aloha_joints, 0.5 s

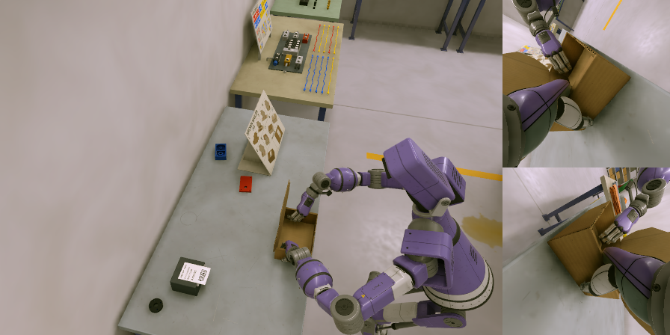R joints 71 30 -47 90 68 -58 -77, 583 -51 806, 55 6 -83, -19 98 -5, 5, tips 16 46 124, 21 66 124, 4 67 124, -13 68 120. L joints 95 59 -88 103 76 -34 -44, 538 187 801, 40 12 -91, -20 98 5, 10, tips 14 -41 125, 21 -67 124, 4 -65 125, -12 -63 121. Torso joints 385. Base. Camera 327 1020 2202, 30 -64 -71, -90 -44 2
[1.664, 1.037, -1.530, 1.803, 1.334, -0.595, -0.761, 0.10, 0.014, -0.041, 0.125, 0.021, -0.067, 0.124, 0.004, -0.065, 0.125, -0.012, -0.063, 0.121, 1.242, 0.524, -0.819, 1.570, 1.188, -1.020, -1.344, 0.05, 0.016, 0.046, 0.124, 0.021, 0.066, 0.124, 0.004, 0.067, 0.124, -0.013, 0.068, 0.120, 0.385, 0.000, 0.000, 0.000]

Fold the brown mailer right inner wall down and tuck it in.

[1.662, 1.036, -1.526, 1.802, 1.332, -0.596, -0.761, 0.00, 0.016, -0.052, 0.121, 0.021, -0.066, 0.124, 0.004, -0.065, 0.125, -0.012, -0.063, 0.121, 1.243, 0.524, -0.820, 1.571, 1.187, -1.020, -1.343, 0.00, 0.021, 0.061, 0.117, 0.021, 0.064, 0.123, 0.004, 0.065, 0.123, -0.013, 0.068, 0.120, 0.385, 0.000, 0.000, 0.000]
